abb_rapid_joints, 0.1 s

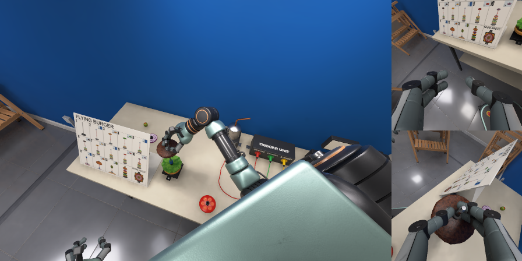R joints 7 7 105 47 -89 12, 510 -122 1104, 29 64 -71, 96 -15 25, 7, tips 0 -13 145, 12 8 145, -12 15 147. L joints -51 2 135 0 -37 69, 321 240 1046, 73 0 -69, -26 -93 -27, 32, tips 0 25 146, 12 -24 147, -12 -24 147. Torso joints 945. Base. Head -30 52. Camera 117 -38 1700, 53 -31 -79, -50 -87 0
T_ROB_R: MoveAbsJ [6.9,7.4,105.0,47.1,-88.5,12.4], vmax, fine, tool0;
T_ROB_R: g_MoveTo 7.1;
T_ROB_R: Set_thumb [0.0,-12.7,144.8];
T_ROB_R: Set_index [11.5,8.3,145.4];
T_ROB_R: Set_middle [-11.5,14.6,147.4];
T_ROB_L: MoveAbsJ [-51.2,1.6,135.2,0.1,-37.1,69.5], vmax, fine, tool0;
T_ROB_L: g_MoveTo 31.7;
T_ROB_L: Set_thumb [0.0,24.8,145.7];
T_ROB_L: Set_index [11.5,-24.1,146.5];
T_ROB_L: Set_middle [-11.5,-24.1,146.5];
Set_torso [945.0];
Set_base [0.0,0.0,0.0];
Set_head [-30.0,52.0];

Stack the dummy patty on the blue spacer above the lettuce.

T_ROB_R: MoveAbsJ [5.1,6.5,99.0,46.5,-83.2,6.8], vmax, fine, tool0;
T_ROB_R: g_MoveTo 0.0;
T_ROB_R: Set_thumb [0.0,-9.7,143.8];
T_ROB_R: Set_index [11.5,9.3,145.4];
T_ROB_R: Set_middle [-11.5,8.6,145.4];
T_ROB_L: g_MoveTo 32.1;
T_ROB_L: Set_thumb [0.0,24.9,145.7];
T_ROB_L: Set_index [11.5,-24.6,146.5];
T_ROB_L: Set_middle [-11.5,-24.6,146.5];
Set_base [0.1,0.0,0.0];
